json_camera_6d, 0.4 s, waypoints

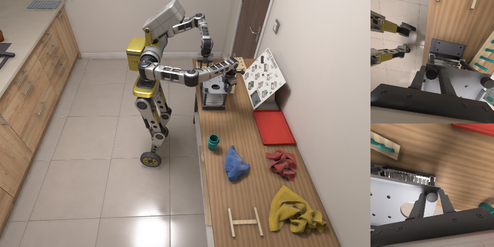R 283 -230 1592, -3 66 75, 44 69 -58, 34. L 139 -404 1738, -3 65 76, 100 3 2, 34. Base. Camera 1238, 3 -65 -76
{"right": {"position": [0.283, -0.230, 1.592], "rotation": [0.897, -0.316, 0.310, 0.442, 0.685, -0.579], "gripper": 0.034}, "left": {"position": [0.139, -0.404, 1.738], "rotation": [0.012, -0.756, 0.654, 0.999, 0.029, 0.015], "gripper": 0.034}, "base": [0.000, 0.000, 0.000]}

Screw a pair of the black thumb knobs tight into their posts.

{"right": {"position": [0.283, -0.230, 1.592], "rotation": [0.255, -0.726, 0.639, 0.967, 0.209, -0.149], "gripper": 0.034}, "left": {"position": [0.139, -0.404, 1.738], "rotation": [-0.747, -0.518, 0.417, 0.664, -0.552, 0.504], "gripper": 0.034}, "base": [0.000, 0.000, 0.000]}
